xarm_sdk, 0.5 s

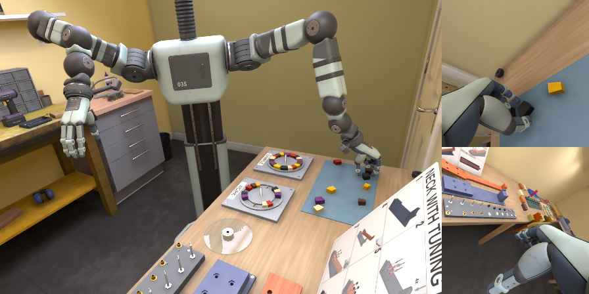R 519 -232 272, 0 0 -100, 100 0 0, 81, tips 13 -10 103, 18 89 104, 3 90 105, -11 90 102. L 368 563 19, 0 -1 -100, -20 -98 0, 16, tips 13 -19 104, 13 -60 105, 5 -36 63, -9 -34 55. Base. Camera 1124 117 526, -90 -3 -43, 1 100 -9
right.set_servo_cartesian([518.7, -231.9, 272.1, 179.9, 0.1, 89.9])
right.set_gripper_position(850)
right.move_thumb(12.5, -10.3, 103.3)
right.move_index(17.7, 89.0, 104.3)
right.move_middle(3.3, 89.6, 105.3)
right.move_ring(-10.5, 89.9, 102.2)
left.set_servo_cartesian([368.5, 562.8, 18.5, 179.7, -0.2, -11.7])
left.set_gripper_position(172)
left.move_thumb(12.6, -19.0, 104.3)
left.move_index(13.0, -59.6, 105.3)
left.move_middle(5.1, -36.3, 62.5)
left.move_ring(-8.7, -33.6, 55.0)
base.move(0.0, 0.0, 0.0)

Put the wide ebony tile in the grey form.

right.set_servo_cartesian([518.6, -231.9, 272.1, 179.8, 0.1, 89.9])
left.set_servo_cartesian([368.8, 562.1, 16.0, 179.8, -0.3, -11.7])
left.set_gripper_position(106)
left.move_thumb(12.6, -23.0, 104.2)
left.move_index(13.0, -54.6, 105.3)
left.move_middle(4.7, -36.4, 62.0)
left.move_ring(-8.8, -33.4, 54.4)
